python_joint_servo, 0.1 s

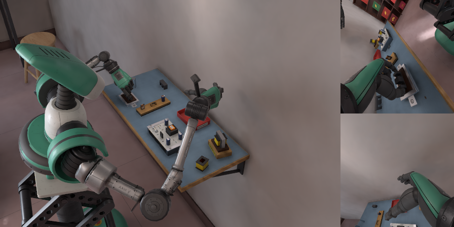R joints 69 45 -25 106 -96 64 -110, 558 -89 336, -2 92 -39, 100 1 -3, 96, tips 15 -12 123, 21 106 124, 4 106 125, -13 107 122, -28 104 102. L joints -17 46 43 125 92 -88 -75, 368 370 36, 33 7 -94, -22 98 0, 32, tips 15 -15 124, 15 -79 125, 6 -45 63, -10 -43 56, -22 -42 51. Torso joints 203. Base. Camera 52 -1153 1205, 26 72 -64, 94 -35 -1
right.servo_j([1.205, 0.777, -0.443, 1.849, -1.669, 1.115, -1.924])
right.gripper.move(0.096)
right.move_thumb(0.015, -0.012, 0.123)
right.move_index(0.021, 0.106, 0.124)
right.move_middle(0.004, 0.106, 0.125)
right.move_ring(-0.013, 0.107, 0.122)
right.move_little(-0.028, 0.104, 0.102)
left.servo_j([-0.296, 0.809, 0.753, 2.187, 1.601, -1.536, -1.311])
left.gripper.move(0.032)
left.move_thumb(0.015, -0.015, 0.124)
left.move_index(0.015, -0.079, 0.125)
left.move_middle(0.006, -0.045, 0.063)
left.move_ring(-0.010, -0.043, 0.056)
left.move_little(-0.022, -0.042, 0.051)
torso.move(0.203)
base.move(0.000, 0.000, 0.000)

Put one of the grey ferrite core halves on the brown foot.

left.servo_j([-0.298, 0.807, 0.753, 2.188, 1.600, -1.535, -1.313])
left.gripper.move(0.017)
left.move_thumb(0.016, -0.036, 0.120)
left.move_index(0.017, -0.058, 0.121)
left.move_ring(-0.011, -0.043, 0.056)
left.move_little(-0.022, -0.042, 0.052)
